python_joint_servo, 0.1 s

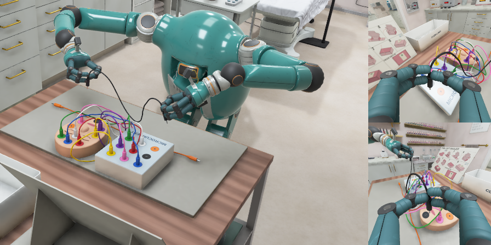R joints 77 87 -43 109 140 -22 40, 593 -151 196, 52 83 -20, 85 -51 7, 0, tips 0 -11 130, 12 4 130, -12 9 131. L joints 108 83 -65 99 -75 35 -105, 664 169 219, 64 -62 -45, -74 -64 -18, 1, tips 0 10 130, 12 -6 129, -12 -10 131. Torso joints 391. Base. Camera 1681 721 912, -77 -36 -53, -47 88 9
right.servo_j([1.349, 1.527, -0.754, 1.907, 2.439, -0.386, 0.690])
right.gripper.move(0.000)
right.move_thumb(0.000, -0.011, 0.130)
right.move_index(0.012, 0.004, 0.130)
right.move_middle(-0.012, 0.009, 0.131)
left.servo_j([1.877, 1.454, -1.140, 1.720, -1.310, 0.613, -1.835])
left.gripper.move(0.001)
left.move_thumb(0.000, 0.010, 0.130)
left.move_index(0.012, -0.006, 0.129)
left.move_middle(-0.012, -0.010, 0.131)
torso.move(0.391)
base.move(0.000, 0.000, 0.000)

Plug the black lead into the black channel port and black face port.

right.servo_j([1.455, 1.512, -0.986, 2.007, 2.307, -0.053, 0.819])
right.move_thumb(0.000, 0.004, 0.120)
right.move_index(0.012, -0.006, 0.124)
right.move_middle(-0.012, -0.005, 0.124)
left.servo_j([1.810, 1.400, -1.152, 1.695, -1.364, 0.446, -1.791])
left.gripper.move(0.000)
left.move_thumb(0.000, 0.001, 0.123)
left.move_index(0.012, -0.001, 0.126)
left.move_middle(-0.012, 0.000, 0.126)
